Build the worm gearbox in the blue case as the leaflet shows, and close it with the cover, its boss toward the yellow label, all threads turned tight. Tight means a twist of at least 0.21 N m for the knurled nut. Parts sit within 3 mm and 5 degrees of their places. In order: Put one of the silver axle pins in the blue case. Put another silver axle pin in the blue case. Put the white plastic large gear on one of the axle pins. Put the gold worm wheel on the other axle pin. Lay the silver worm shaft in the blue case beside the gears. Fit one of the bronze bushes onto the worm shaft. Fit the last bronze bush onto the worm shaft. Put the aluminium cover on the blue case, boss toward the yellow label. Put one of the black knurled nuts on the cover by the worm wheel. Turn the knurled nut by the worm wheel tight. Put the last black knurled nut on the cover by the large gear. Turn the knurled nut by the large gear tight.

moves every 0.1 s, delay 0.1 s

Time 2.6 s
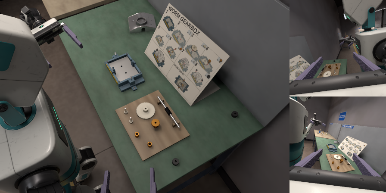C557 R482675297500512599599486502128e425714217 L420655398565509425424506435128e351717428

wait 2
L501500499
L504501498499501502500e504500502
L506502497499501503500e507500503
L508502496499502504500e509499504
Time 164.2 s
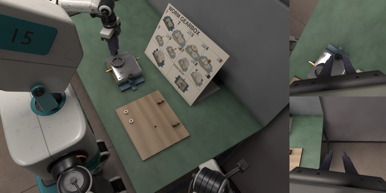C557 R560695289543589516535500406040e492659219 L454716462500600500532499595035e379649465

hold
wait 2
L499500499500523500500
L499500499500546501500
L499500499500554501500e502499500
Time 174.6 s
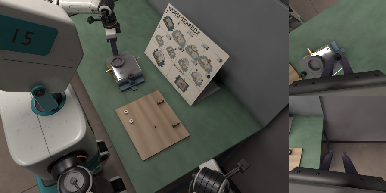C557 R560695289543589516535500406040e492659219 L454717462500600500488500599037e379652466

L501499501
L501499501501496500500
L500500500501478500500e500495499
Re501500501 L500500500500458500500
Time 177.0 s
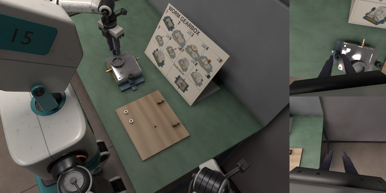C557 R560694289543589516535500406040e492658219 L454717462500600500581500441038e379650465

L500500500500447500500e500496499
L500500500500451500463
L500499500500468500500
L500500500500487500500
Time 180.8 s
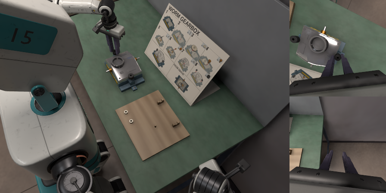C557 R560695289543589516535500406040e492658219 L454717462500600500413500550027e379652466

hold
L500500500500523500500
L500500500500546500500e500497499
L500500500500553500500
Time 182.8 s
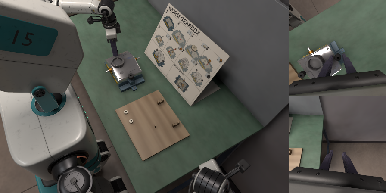C557 R560695289543589516535500406040e492659219 L454717462501600500484500599041e379652465

L499475501500499500500
L498463502501498500500
L495461507502494498500
L489468515503488496500
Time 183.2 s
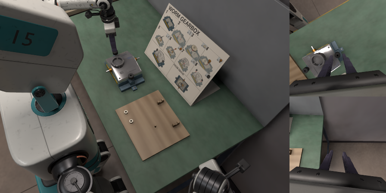C557 R560695289543589516535500406040e492659219 L454707463501600501482499598041e379650465

L484478520504485495500
L484485521505484495500
L484489521505483495500
L484490521505483495500
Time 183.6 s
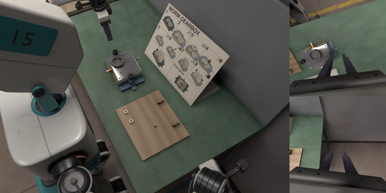C557 R560695289543589516535500406040e492659219 L448696471508599508462496592041e371651464

L484491521505484494500
L484491521505484494500
L484490521505484495500
L485490520505485495500
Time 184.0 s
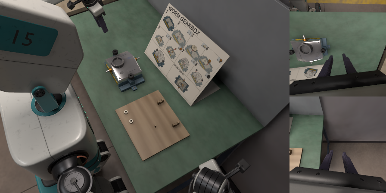C557 R560695289543589516535500406040e492659219 L441691480514597518439494579041e363655462

L487492516504487496500
L490495511503491497500
L495497507502495499500
L498499503
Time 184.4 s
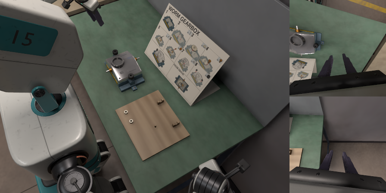C557 R560695289543589516535500406040e492659219 L435688487516595526425494566041e358658460

hold
L500500500500500500500
hold
hold
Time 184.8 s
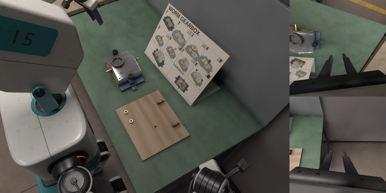C557 R560695289543589516535500406040e492659219 L435687488515595527424494564041e358658460

hold
hold
hold
hold
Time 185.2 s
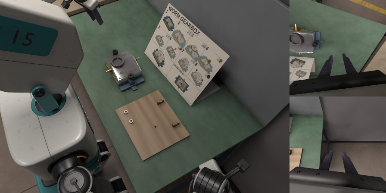C557 R560695289543589516535500406040e492659219 L435687488515595527424494564041e358658460

hold
hold
hold
hold
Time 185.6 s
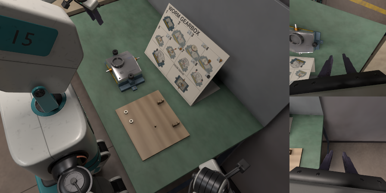C557 R560695289543589516535500406040e492659219 L435687488515595527424494564041e358658460

done
